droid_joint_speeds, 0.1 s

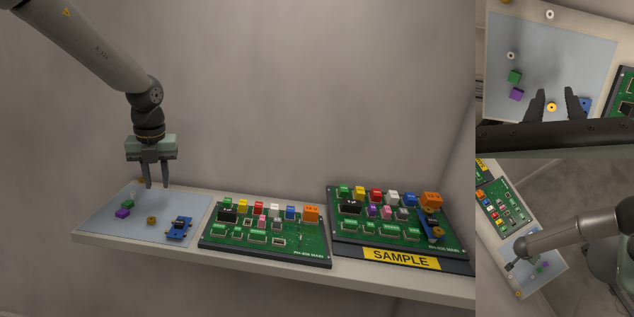R joints 2 30 15 101 -9 44 -41, 570 101 82, 9 5 -99, 85 -53 5, 31. Torso joints 509. Base. Camera 323 -486 401, 61 70 -37, 77 -63 6

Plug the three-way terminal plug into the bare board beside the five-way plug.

[-0.64, -0.32, -0.33, 0.59, 0.20, -0.41, 1.74, 0.73, 0.000, 0.000, 0.000, 0.00]
